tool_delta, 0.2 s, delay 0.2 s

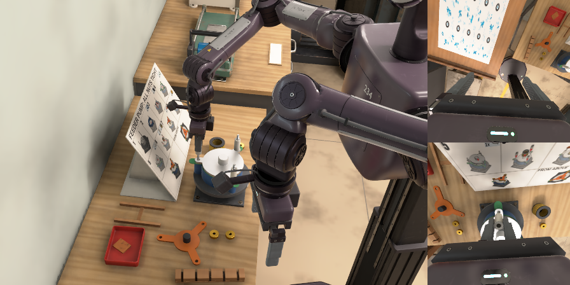R -9 1065 1194, 0 100 0, 12 0 99, 19. L 117 704 560, 0 100 0, -14 0 99, 110. Base. Camera 1245, 2 66 75, 100 -4 0

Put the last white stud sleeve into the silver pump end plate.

R501500530500500500481 L500500500 B500500500
